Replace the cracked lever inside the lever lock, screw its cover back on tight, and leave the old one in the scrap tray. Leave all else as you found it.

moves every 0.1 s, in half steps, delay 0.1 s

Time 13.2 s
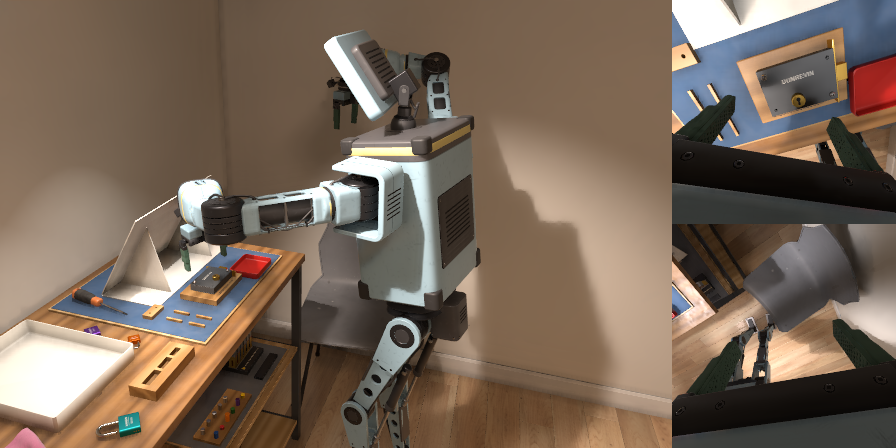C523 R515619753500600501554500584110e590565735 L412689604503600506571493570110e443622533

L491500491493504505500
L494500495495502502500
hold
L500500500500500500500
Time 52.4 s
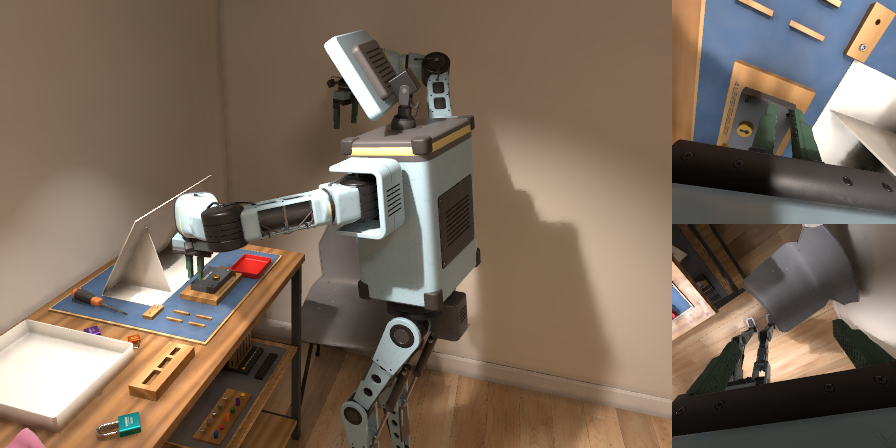C523 R515619753500600501554500584110e590565735 L406700601498600502402498521018e443628534

L529500526496598500500
L528500528497598501500
L528500528497598501500
L531502527497598501500
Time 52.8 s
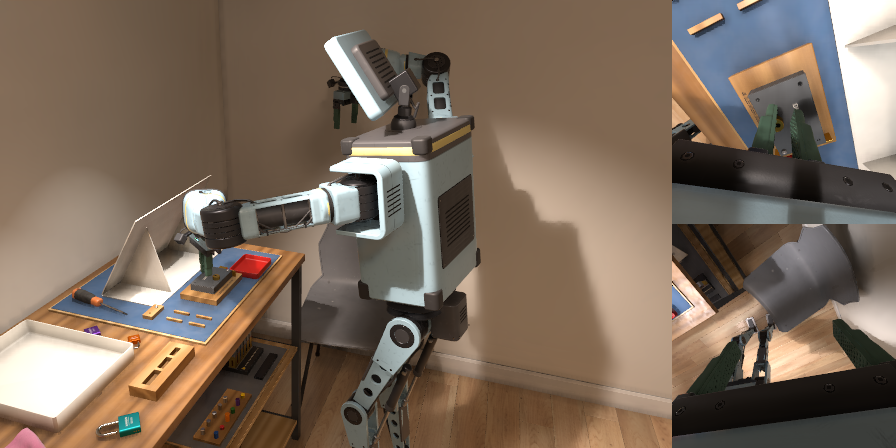C523 R515619753500600501554500584110e590565735 L413700607499600501443498582018e442627537

L528502528497598501500e493494519
L526500529496598500500
L521498529496594500500
L520502526498588499500
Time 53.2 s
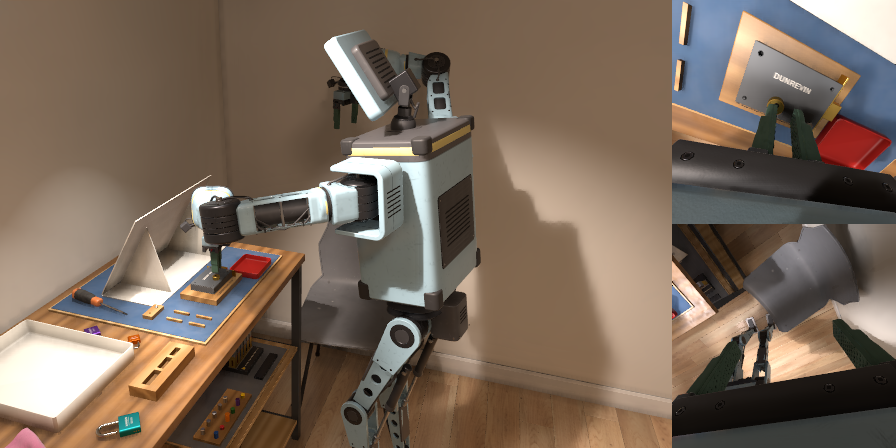C523 R515619753500600501554500584110e590565735 L419700614499600500515500599018e440627541

L518502527498588499500
L517502529497592501500
L515502528497588501500
L514500525498576499500e494494524
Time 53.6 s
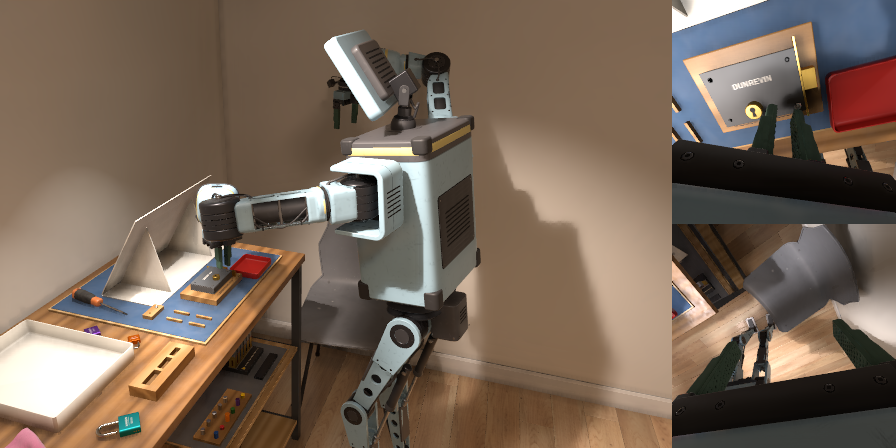C523 R515619753500600501554500584110e590565735 L423700620499600500575500567018e439627546

L509500518498552499500e496492516
L504500506500522500500
hold
L500500500500500500500
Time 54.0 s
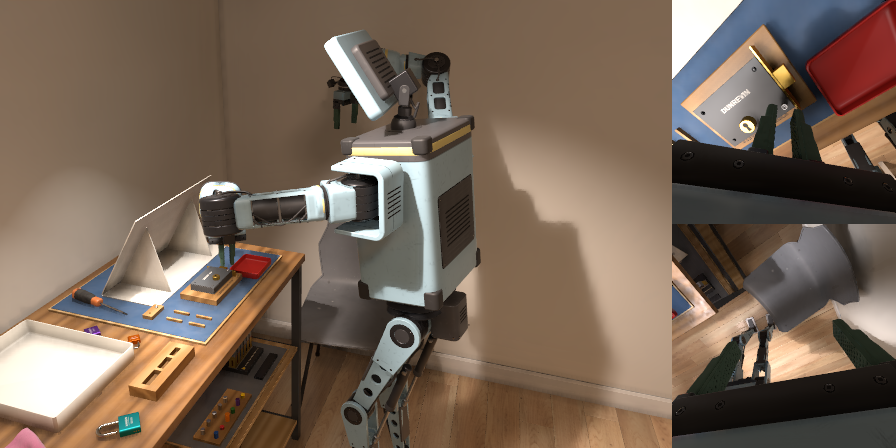C523 R515619753500600500554500584110e590565735 L424700623500600500592500540018e438627550

hold
L500508500500502500500
L501520498500504500500
L501528498
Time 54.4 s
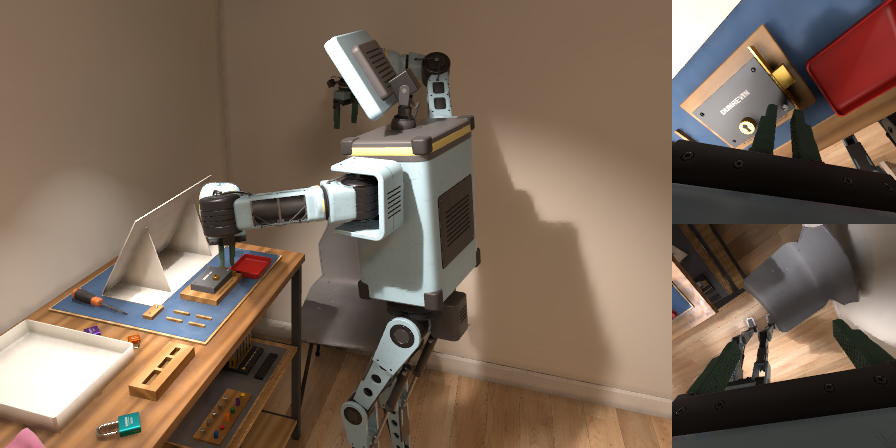C523 R515619753500600500554500584110e590565735 L424702623500600500592500539018e438627550

L500524500
L500514500
L500506500
hold
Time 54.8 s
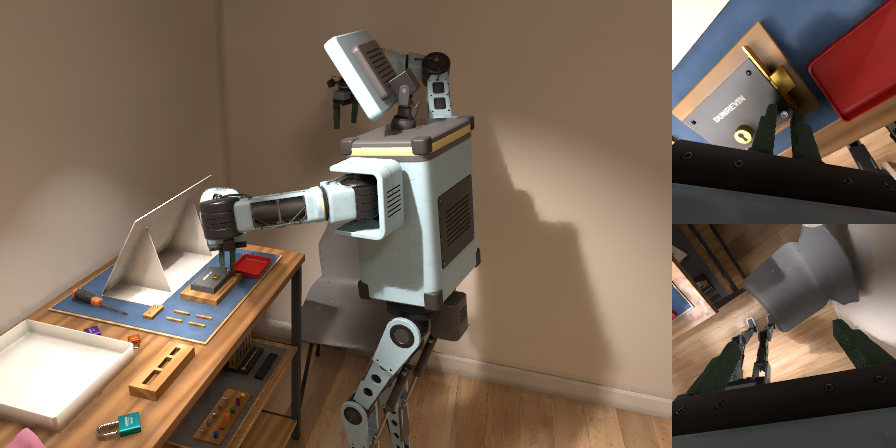C523 R515619753500600501554500584110e590565735 L424706623500600500592500538018e438629551

hold
L500500500500502500482
hold
L500500500500500500500
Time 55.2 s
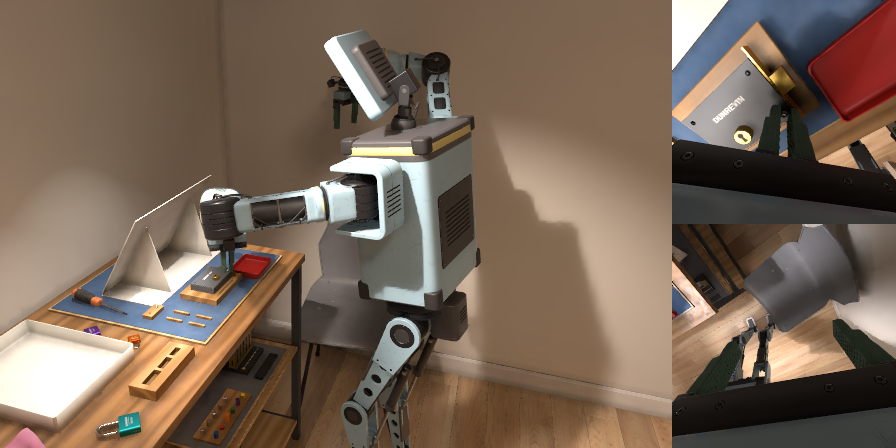C523 R515619753500600501554500584110e590565735 L425706622500600500593500538008e438629551

hold
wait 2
L500500500500492500500
L500500500502450501500
L500500500503406499500
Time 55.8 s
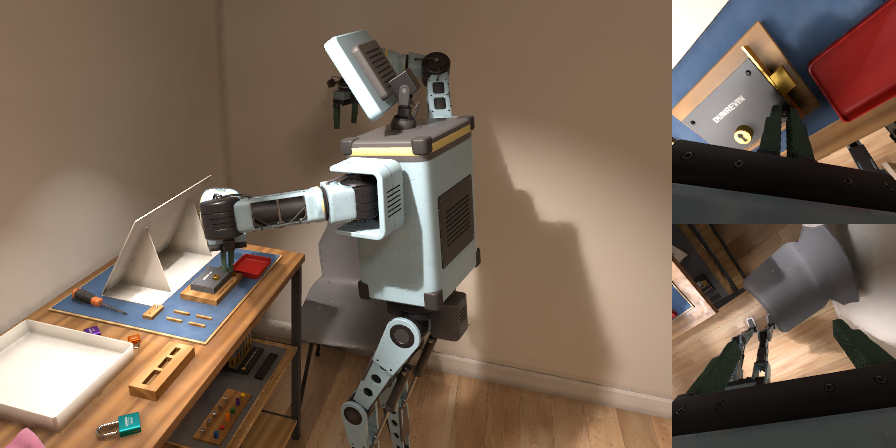C523 R515619753500600500554500584110e590565735 L425706622500600500592500540008e438629551

L500500500503388499500
L500500500503384499500e500502500
L500500500503382499500
L498500499502384501500
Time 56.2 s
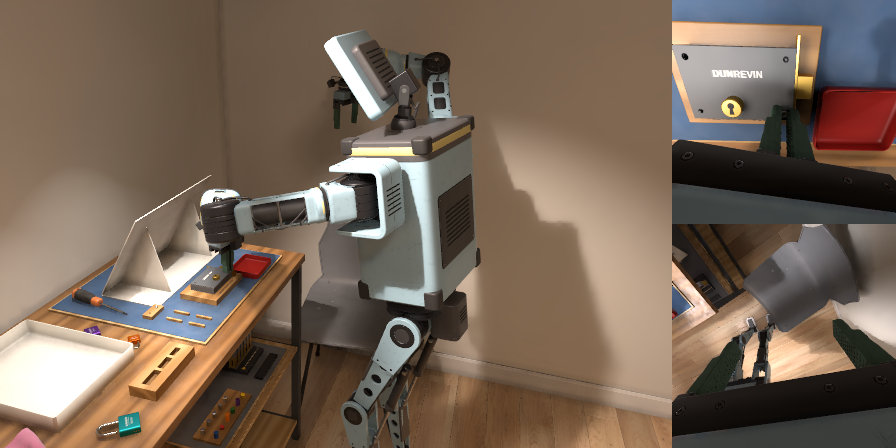C523 R515619753500600501554500584110e590565735 L425706623500600500536500593008e438630550

L498500499500384500500
L498500499503382499500
L498500499503384499500e501502498
L499500497502384501500
